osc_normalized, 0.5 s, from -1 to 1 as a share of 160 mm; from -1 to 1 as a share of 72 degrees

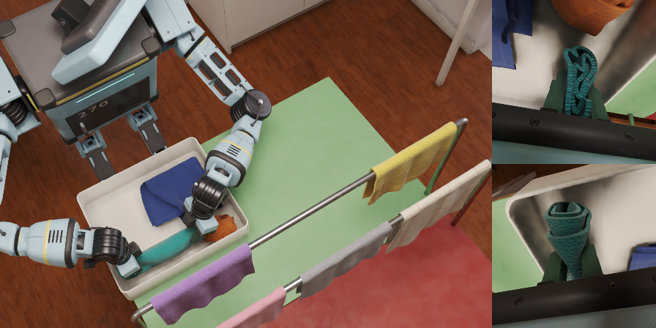R 508 -162 867, 0 16 -99, -100 2 0, 18. L 513 17 864, -1 -39 -92, 100 -2 0, 21. Base. Camera 1148 -119 2372, -43 23 -87, 53 85 -4

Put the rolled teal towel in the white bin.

[0.006, 0.000, -0.264, 0.000, 0.003, 0.000, 0.74, -0.003, -0.001, -0.265, 0.005, -0.006, 0.000, 0.67, 0.000, 0.000, 0.000]
